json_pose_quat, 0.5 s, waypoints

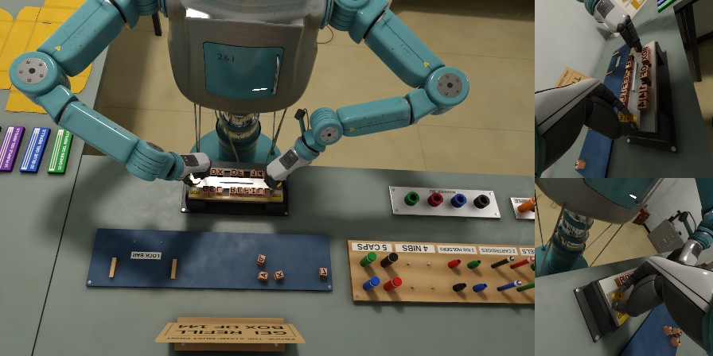R 390 -111 86, 1 -1 -100, -48 88 -1, 8, tips 14 30 124, 16 63 125, 7 44 65. L 391 104 87, 0 1 -100, -59 81 1, 8, tips 16 -30 124, 16 -62 125, 6 -44 64. Base. Camera 860 -15 1017, -46 9 -89, 0 100 10
{"right": {"position": [0.390, -0.111, 0.086], "rotation": [0.003, -0.247, 0.969, -0.004], "gripper": 0.008, "thumb": [0.014, 0.030, 0.124], "index": [0.016, 0.063, 0.125], "middle": [0.007, 0.044, 0.065]}, "left": {"position": [0.391, 0.104, 0.087], "rotation": [0.003, -0.311, 0.950, 0.005], "gripper": 0.008, "thumb": [0.016, -0.030, 0.124], "index": [0.016, -0.062, 0.125], "middle": [0.006, -0.044, 0.064]}, "base": [0.000, 0.000, 0.000]}

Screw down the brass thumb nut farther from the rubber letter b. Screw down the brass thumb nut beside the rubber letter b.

{"right": {"position": [0.392, -0.109, 0.087], "rotation": [0.002, 0.126, 0.992, -0.005], "gripper": 0.000, "thumb": [0.018, 0.045, 0.119], "index": [0.018, 0.050, 0.121], "middle": [0.007, 0.045, 0.063]}, "left": {"position": [0.390, 0.102, 0.088], "rotation": [0.004, 0.058, 0.998, 0.004], "gripper": 0.000, "thumb": [0.016, -0.044, 0.120], "index": [0.017, -0.049, 0.120], "middle": [0.006, -0.045, 0.063]}}
